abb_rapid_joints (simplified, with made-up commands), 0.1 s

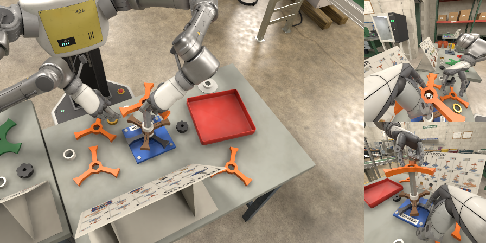R joints 68 49 -43 117 -116 73 -97, 545 9 139, -6 54 -84, 99 11 0, 34, tips 13 16 134, 16 85 135, 7 47 80, -11 44 71. L joints 98 58 -74 80 143 -70 -8, 646 104 241, -47 -27 -84, -51 86 0, 24, tips 14 -21 134, 16 -76 135, 7 -47 69, -11 -45 61. Torso joints 554. Base. Camera 1185 -100 997, -47 30 -83, 46 89 6
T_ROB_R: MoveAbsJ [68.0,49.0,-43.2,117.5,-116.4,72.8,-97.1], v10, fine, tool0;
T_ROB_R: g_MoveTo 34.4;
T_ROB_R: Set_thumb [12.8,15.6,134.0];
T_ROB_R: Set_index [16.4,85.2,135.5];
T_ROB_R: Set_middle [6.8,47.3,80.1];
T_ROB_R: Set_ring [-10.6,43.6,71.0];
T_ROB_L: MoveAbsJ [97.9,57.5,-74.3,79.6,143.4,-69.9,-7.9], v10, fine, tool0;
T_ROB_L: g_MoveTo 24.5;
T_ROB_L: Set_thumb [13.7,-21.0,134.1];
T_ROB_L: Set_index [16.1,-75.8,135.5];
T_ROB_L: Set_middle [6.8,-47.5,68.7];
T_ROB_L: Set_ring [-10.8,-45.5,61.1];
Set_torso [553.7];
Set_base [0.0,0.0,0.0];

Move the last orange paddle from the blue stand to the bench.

T_ROB_R: MoveAbsJ [70.2,48.6,-42.2,107.7,-109.7,69.4,-108.7], v400, fine, tool0;
T_ROB_R: g_MoveTo 34.2;
T_ROB_R: Set_thumb [12.7,15.7,134.0];
T_ROB_R: Set_index [16.4,85.3,135.5];
T_ROB_R: Set_ring [-10.6,43.7,70.6];
T_ROB_L: MoveAbsJ [99.3,57.5,-71.4,77.0,143.3,-74.3,-6.4], v300, fine, tool0;
T_ROB_L: g_MoveTo 9.9;
T_ROB_L: Set_thumb [14.8,-43.2,129.1];
T_ROB_L: Set_index [19.0,-53.1,129.4];
T_ROB_L: Set_middle [6.8,-48.1,67.7];
T_ROB_L: Set_ring [-10.8,-46.0,60.2];
Set_base [-0.1,0.1,0.0];
